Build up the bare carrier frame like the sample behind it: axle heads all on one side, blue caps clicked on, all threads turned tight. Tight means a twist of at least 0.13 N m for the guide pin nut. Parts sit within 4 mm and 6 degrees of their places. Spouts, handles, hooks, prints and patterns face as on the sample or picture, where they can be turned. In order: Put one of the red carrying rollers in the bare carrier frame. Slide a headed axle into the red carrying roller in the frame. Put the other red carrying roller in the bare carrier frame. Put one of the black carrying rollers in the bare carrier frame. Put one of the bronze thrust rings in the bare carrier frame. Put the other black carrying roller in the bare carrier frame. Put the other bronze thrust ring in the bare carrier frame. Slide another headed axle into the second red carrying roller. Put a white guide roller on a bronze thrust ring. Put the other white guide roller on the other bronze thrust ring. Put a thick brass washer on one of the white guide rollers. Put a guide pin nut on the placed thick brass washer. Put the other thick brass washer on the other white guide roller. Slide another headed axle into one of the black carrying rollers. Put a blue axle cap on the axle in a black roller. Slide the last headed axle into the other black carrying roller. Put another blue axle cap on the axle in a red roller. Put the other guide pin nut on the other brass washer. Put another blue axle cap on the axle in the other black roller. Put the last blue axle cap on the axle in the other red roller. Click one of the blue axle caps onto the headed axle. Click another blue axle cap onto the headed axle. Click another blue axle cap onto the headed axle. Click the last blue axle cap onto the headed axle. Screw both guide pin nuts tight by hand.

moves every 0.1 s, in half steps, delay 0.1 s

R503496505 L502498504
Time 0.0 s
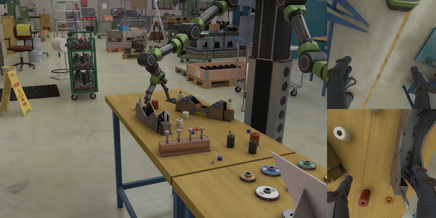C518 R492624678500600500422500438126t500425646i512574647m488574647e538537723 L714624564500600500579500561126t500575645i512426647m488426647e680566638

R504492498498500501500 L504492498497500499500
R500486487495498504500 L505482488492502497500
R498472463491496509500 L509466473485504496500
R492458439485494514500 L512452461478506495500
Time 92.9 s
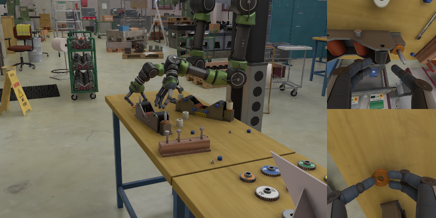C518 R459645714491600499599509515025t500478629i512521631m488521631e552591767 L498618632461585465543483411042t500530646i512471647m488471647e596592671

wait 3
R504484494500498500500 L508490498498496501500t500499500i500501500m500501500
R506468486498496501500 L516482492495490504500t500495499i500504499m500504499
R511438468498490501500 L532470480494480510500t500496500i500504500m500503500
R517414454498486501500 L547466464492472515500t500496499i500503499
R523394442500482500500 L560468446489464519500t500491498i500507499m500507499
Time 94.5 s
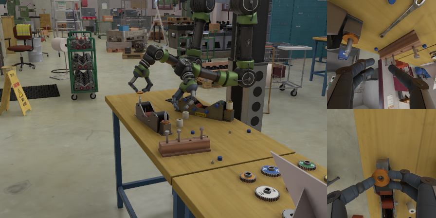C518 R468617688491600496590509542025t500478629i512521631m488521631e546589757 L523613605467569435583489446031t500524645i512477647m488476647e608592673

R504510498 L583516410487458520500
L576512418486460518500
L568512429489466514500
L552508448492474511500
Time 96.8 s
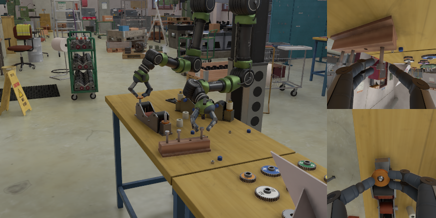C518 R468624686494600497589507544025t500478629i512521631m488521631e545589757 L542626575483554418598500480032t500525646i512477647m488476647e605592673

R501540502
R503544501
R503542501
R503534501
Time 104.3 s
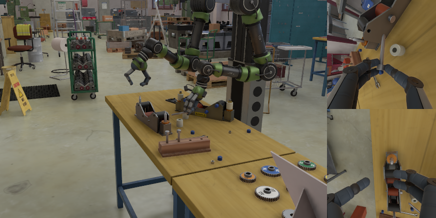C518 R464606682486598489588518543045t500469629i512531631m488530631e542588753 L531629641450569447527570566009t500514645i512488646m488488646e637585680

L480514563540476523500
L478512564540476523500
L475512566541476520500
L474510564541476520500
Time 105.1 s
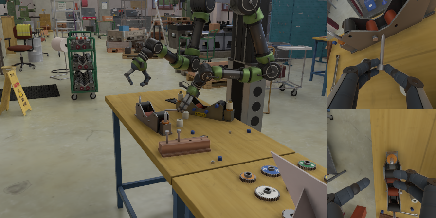C518 R464606682486598489588518543045t500469629i512531631m488530631e542588753 L522633661445576466491535593009t500514645i512488646m488488646e640584677

L470508557544474512500
L468510553543474510500
L472516547542472508500
L476520541539472507500
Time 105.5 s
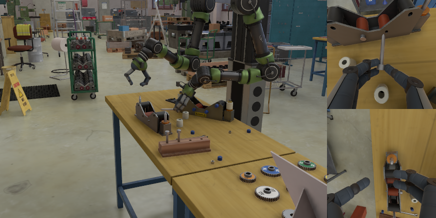C518 R464606682486598489588518543045t500469629i512531631m488530631e542588753 L517635671444580477475510596009t500514645i512488646m488488646e639584674

L484524530537472507500
L487524520532474506500
L486516507522480505500
L484510499513488503500
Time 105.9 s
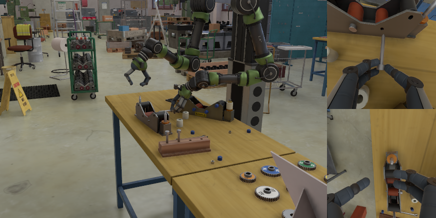C518 R464606682486598489588518543045t500469629i512531631m488530631e542588753 L513638676444582486460489591009t500514645i512488646m488488646e637585673

hold
hold
hold
hold
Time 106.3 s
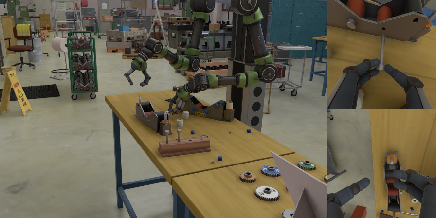C518 R464606682486598489588518543045t500469629i512531631m488530631e542588753 L511640676444582487456483588009t500514645i512488646m488488646e636586673

hold
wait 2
L497498499
L495498498502500499500
L493498495
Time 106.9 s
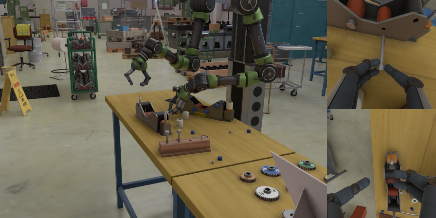C518 R464606682486598489588518543045t500469629i512531631m488530631e542588753 L511640676444582487456483588009t500514645i512488646m488488646e636586673

L490496494501500497500
L489496492501500497500t500487495i500513494
L488496493
L489498492
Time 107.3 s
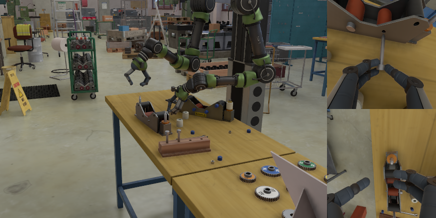C518 R464606682486598489588518543045t500469629i512531631m488530631e542588753 L509640675445583488456483588009t500514645i512488646m488488646e634586674

L488498495
L488500495
L486500494
L483500493
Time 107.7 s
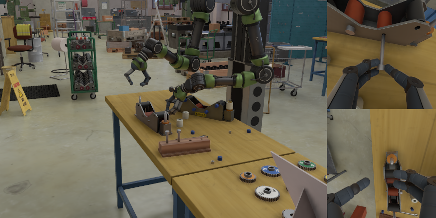C518 R464606682486598489588518543045t500469629i512531631m488530631e542588753 L507640674445583488455483588009t500514645i512488646m488488646e631587674

L479498490
L477498489
L471496485
L464496482
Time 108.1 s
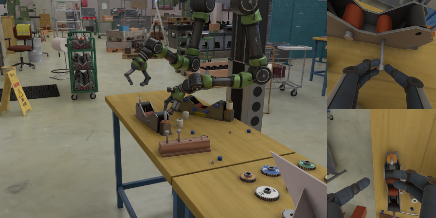C518 R464606682486598489588518543045t500469629i512531631m488530631e542588753 L504640672445583488455483588009t500514645i512488646m488488646e628588674

L459496480
L459496480500500500500
L463498483
L471496485
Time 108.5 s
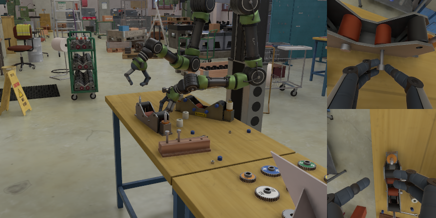C518 R464606682486598489588518543045t500469629i512531631m488530631e542588753 L497639668445583488455483588009t500514645i512488646m488488646e621590674

L479496490
L488496495t500491497i500509496m500508497
hold
Li500510496
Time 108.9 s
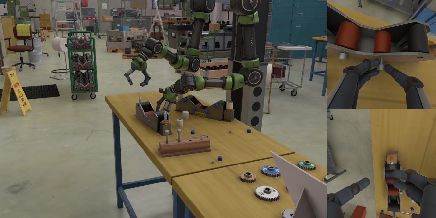C518 R464606682486598489588518543045t500469629i512531631m488530631e542588753 L494639667446583489455483588010t500515645i512488646m488488646e617591674

Lt500489496i500511496m500509497
Lt500487495i500512495m500510496
Lt500486495i500513495m500511496
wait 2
L497498499500500500500t500493497i500506497m500506498
Lt500501500i500500499m500501500
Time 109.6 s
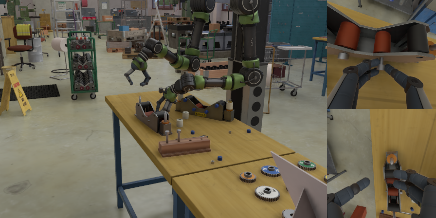C518 R464606682486598489588518543045t500469629i512531631m488530631e542588753 L494639667446583489455483588009t500514645i512488647m488488646e616591674

Lt500502500i500499500m500499500
L498498501t500503500i500497500m500497500
Lt500503500i500496500m500496500
Lt500503500i500496500m500497500
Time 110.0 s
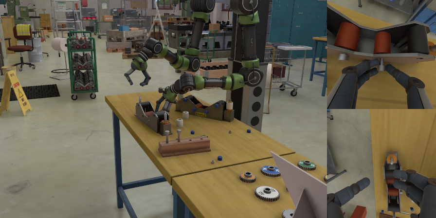C518 R464606682486598489588518543045t500469629i512531631m488530631e542588753 L493639667446583489455483588015t500518645i512486646m488485647e616591674

Lt500501500i500497500m500497500
Lm500499500
L506500504t500501500i500498500m500499500
L512500507m500499500
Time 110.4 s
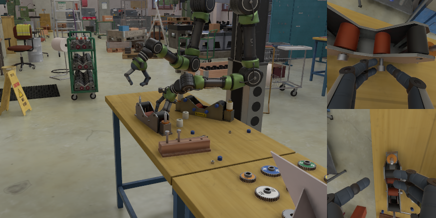C518 R464606682486598489588518543045t500469629i512531631m488530631e542588753 L493639667446583489455483588020t500519645i512483646m488482647e616591674

L520500508
L527500509i500499500m500499500
L528500502
L525502492
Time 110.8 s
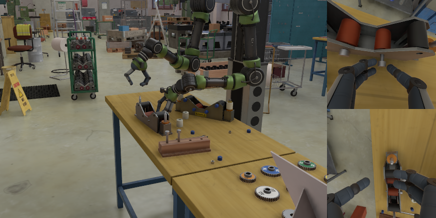C518 R464606682486598489588518543045t500469629i512531631m488530631e542588753 L496639668446583489455483588022t500520645i512481646m488481647e618590674

L520502481
L515504477
L505502478
L493502481
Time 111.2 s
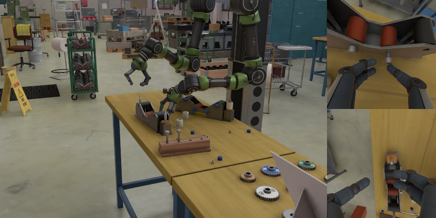C518 R464606682486598489588518543045t500469629i512531631m488530631e542588753 L499640665446583489455483588023t500521645i512481646m488481647e621590675

L481500485
L474498484
L477496485t500498500
L478496486t500498500
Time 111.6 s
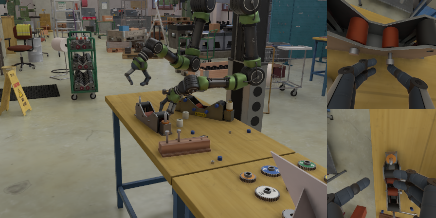C518 R464606682485598489588518543045t500469629i512531631m488530631e542588753 L498640664446584490456483588024t500522645i512481646m488481647e619590675

L483498488
L490498494t500497500
L501496497
L510492502
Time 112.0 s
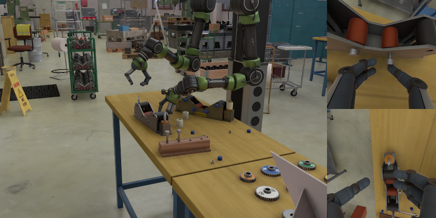C518 R464606682486598489588518543045t500469629i512531631m488530631e542588753 L497640663446584490456483588024t500522646i512481646m488481647e618591675

L513490505
Lt500496499
Lt500495499
Lt500497499
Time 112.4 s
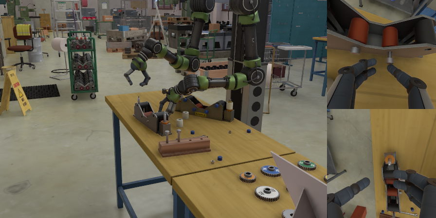C518 R463606682486598489588518543045t500469629i512531631m488530631e542588753 L498639663446583489456483588022t500520646i512481646m488481647e620590676

Lt500501500
hold
hold
R501498502
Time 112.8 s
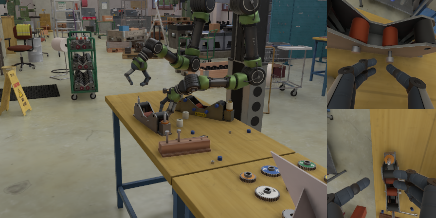C518 R464606682486598489588518543045t500469629i512531631m488530631e542588753 L499639663446583489455483588022t500520645i512481646m488481647e620590676

hold
hold
L498498510t500505500i500496500m500495500
L493498517
L487500524500498500500i500496500m500496500
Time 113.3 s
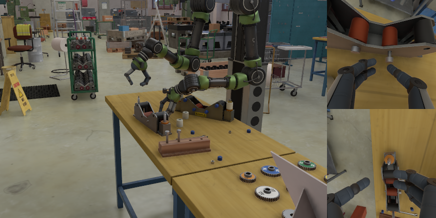C518 R464606682486598489588518543045t500469629i512531631m488530631e542588753 L499639664446583489455483588026t500522646i512479646m488479647e620590676

L484500526
L482500518
L478498504
L478498495
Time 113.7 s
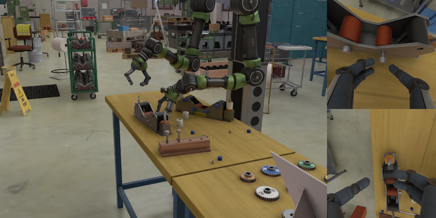C518 R464606682486598489588518543045t500469629i512531631m488530631e542588753 L496639667446583488455483587031t500525645i512476646m488477647e619590674

L479498490
L488498493
hold
hold
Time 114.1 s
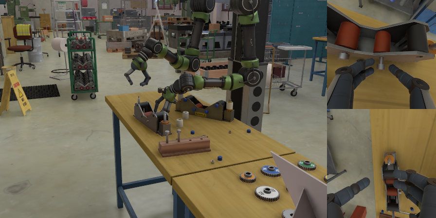C518 R464606682486598489588518543045t500469629i512531631m488530631e542588753 L492639666446583488455483587031t500525645i512476646m488477647e615591674

hold
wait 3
Lt500495500i500505500m500505500
hold
Lt500495500m500505500
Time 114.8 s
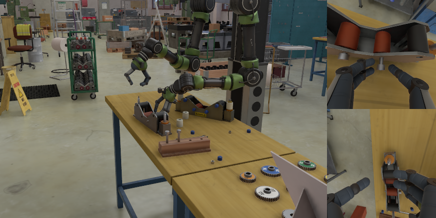C518 R464606682486598489588518543045t500469629i512531631m488530631e542588753 L492639666446583488455483587027t500523645i512478647m488478647e615591673

Lt500495500i500505500m500505500
Lt500495500i500505500m500505500
Lt500495500i500505500m500505500
Lt500495500i500505500m500505500
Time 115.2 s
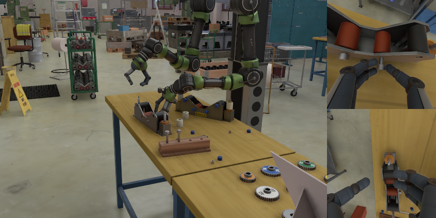C518 R464606682486598489588518543045t500469629i512531631m488530631e542588753 L492639666446583488455483587016t500517646i512484647m488484647e615591673

Lt500499500i500505500m500501500
Lt500497499i500502499m500503499
Lt500491496i500505497m500507497
Lt500486494i500509496m500511496
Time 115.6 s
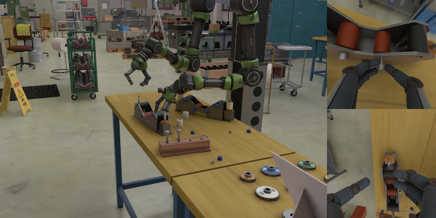C518 R464606682486598489588518543045t500469629i512531631m488530631e542588753 L492639666446583488455483587013t500516646i512486647m488485647e615591674

Lt500489495i500507497m500509496
Li500508497m500509497
hold
Lt500490496
hold
Lt500489496i500509497m500510496
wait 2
Lt500488495
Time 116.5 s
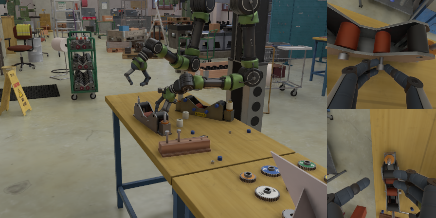C518 R464606682486598489588518543045t500469629i512531631m488530631e542588753 L492639666446583488455483587011t500514645i512487646m488486646e615591673

Lm500510496
L504498503i500509496m500511496
L504500505499500503500i500510496
L504504505495500509500t500487495
L504506505495500512500
L504504503
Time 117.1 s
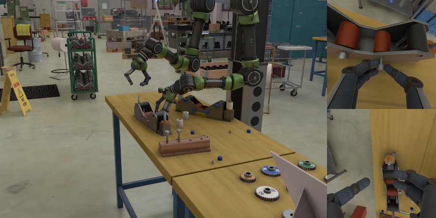C518 R464606682486598489588518543045t500469629i512531631m488530631e542588753 L493640666444582487455483588010t500514645i512487646m488486646e616591674

Lt500487494m500512495
hold
hold
hold
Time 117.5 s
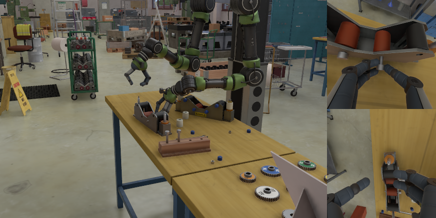C518 R464606682486598489588518543045t500469629i512531631m488530631e542588753 L493640666442580486456483588010t500513644i512487646m488486646e618591674

hold
hold
L500498500
L497498499
L495500498
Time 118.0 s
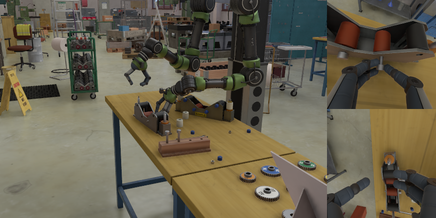C518 R464606682486598489588518543045t500469629i512531631m488530631e542588753 L493640666442580486456483588010t500513644i512487646m488486646e618591674

L494500496
L495500498
hold
hold
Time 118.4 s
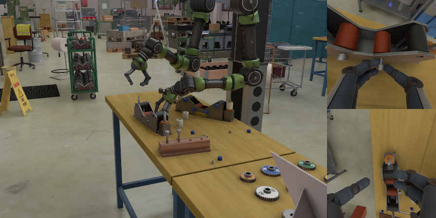C518 R464606682486598489588518543045t500469629i512531631m488530631e542588753 L492640666442580486455483588010t500513644i512487646m488487646e617591674

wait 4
Lt500494498i500505498m500506498
L500498500t500501500i500501500m500501500
Lt500501500i500498500m500499500
Lt500502500i500497500m500497500
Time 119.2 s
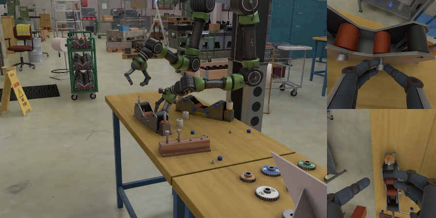C518 R464606682486598489588518543045t500469629i512531631m488530631e542588753 L492640666442580486455483588011t500514645i512487646m488486646e616591674

Lt500502500i500496500m500496500
hold
Lt500502500i500496501
Lt500501500i500496501
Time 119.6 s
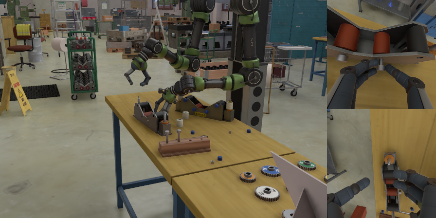C518 R464606682486598489588518543045t500469629i512531631m488530631e542588753 L491640666442580486455483588016t500517645i512485645m488483647e616591674

Li500496501
Li500496501
L506500504i500496501
L512500507
L521500512
L529500513t500501500i500500501m500499500
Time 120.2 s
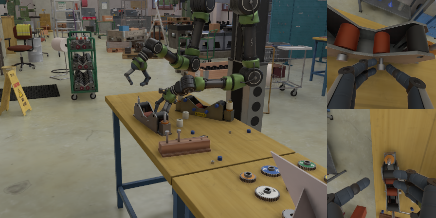C518 R464606682486598489588518543045t500469629i512531631m488530631e542588753 L492640666442580486455483588020t500518645i512481646m488482647e617591674

L531500505t500502500i500501500
L527502491i500501500
L520502481
L515504477
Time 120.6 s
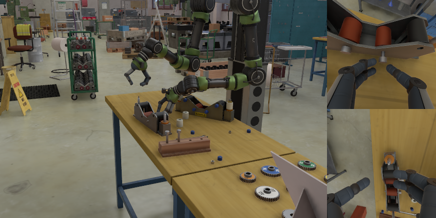C518 R464606682486598489588518543045t500469629i512531631m488530631e542588753 L496640667442580486456483588022t500520645i512481647m488481647e621590674

L506502477
L492500479
L483498484
L480498487t500500501
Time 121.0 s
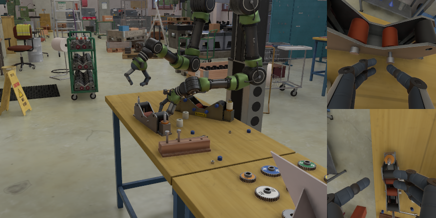C518 R464606682486598489588518543045t500469629i512531631m488530631e542588753 L498641663442580486456483588022t500520645i512481647m488481647e621590676

L485500492t500501501
hold
L498500501
L506498504
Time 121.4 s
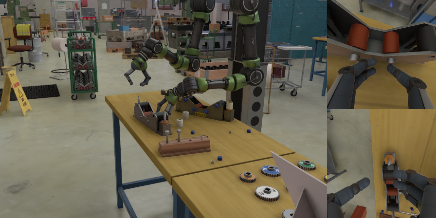C518 R464606682486598489588518543045t500469629i512531631m488530631e542588753 L495641661442580486456483588023t500520646i512481647m488481647e618590675

L512496507
L519494511
L519492511
hold
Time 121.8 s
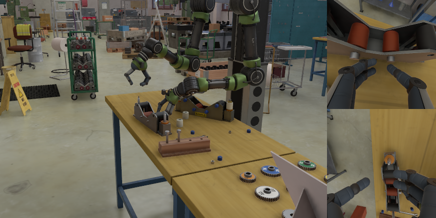C518 R464606682486598489588518543045t500469629i512531631m488530631e542588753 L496640662442580486455483588023t500521646i512481647m488481647e619590676

hold
L504498503
hold
hold
hold
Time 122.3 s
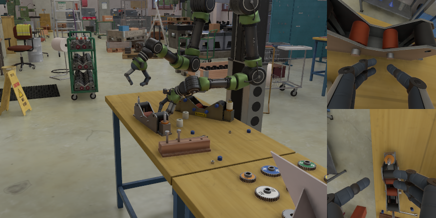C518 R464606682486598489588518543045t500469629i512531631m488530631e542588753 L497640663442580486455483588023t500521646i512481647m488481647e621590676

hold
Rt500498500i500502500m500502500 L509484496500496500500
R504500500 L516468488499494498500
R515506499503504501500i500501500 L526438467499488498500
R533514495506508499500 L530414447500484496500
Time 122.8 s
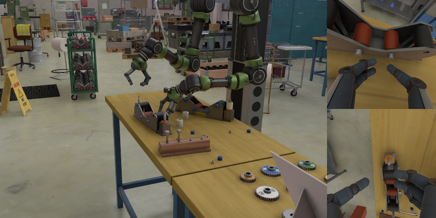C518 R464606682486598489588518543048t500467629i512532631m488532631e542588753 L499637661442580485454483587023t500521646i512481647m488481647e622590676

R564526489512514497500 L531402422500478496500
R593540481517520494500 L527404404497474495500
R614550478522524494500 L525416387495472498500
R624556477523528493500 L524430377494470501500
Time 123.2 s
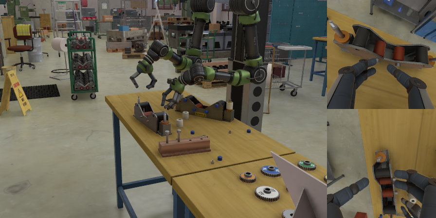C518 R474611680487599497592513537048t500467629i512532631m488532631e545588753 L503622649446582478443484581023t500521646i512481647m488481647e623589679

R629556477523528493500 L527446369493470504500
R631556476523530493500 L531458364492468506500
R632554478524530495500 L536468364490466507500
R633554479524530495500 L539476363491466509500
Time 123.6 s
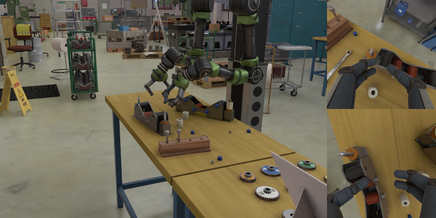C518 R492619677491599510597507525048t500467629i512532631m488532631e550588750 L507614630449580468432485572023t500521646i512481647m488481647e618590682

R632554482524528495500 L542480363489466510500
R630552483522528496500 L542484363488466512500
R620548486521526497500 L545488364486464513500
R608542489519522497500 L545490364486464513500
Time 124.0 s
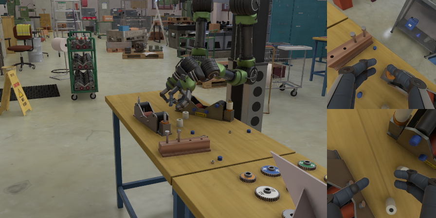C518 R516629673496597526600502507048t500467629i512532631m488532631e554587744 L515610604452575453419484557023t500521646i512481647m488481647e612591682

R581530493514518497500 L547492363486464513500
R556520497510512497500 L546494366486464513500
R531510500 L544494376486466513500
L540494391488470512500
